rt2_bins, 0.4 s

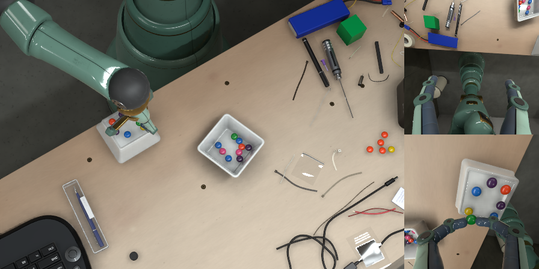R 405 -308 65, -1 5 -100, -96 -30 0, 9, tips 0 -10 84, 0 9 85. L 342 16 269, 0 0 -100, 0 -100 0, 83, tips 0 50 96, 0 -49 97. Camera 778 -457 1112, -26 21 -94, 54 84 4

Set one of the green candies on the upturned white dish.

0 114 114 128 128 128 145 255 128 128 128 128 128 128 128 128 128 128 128 128 0 128 128 128 128 128 128
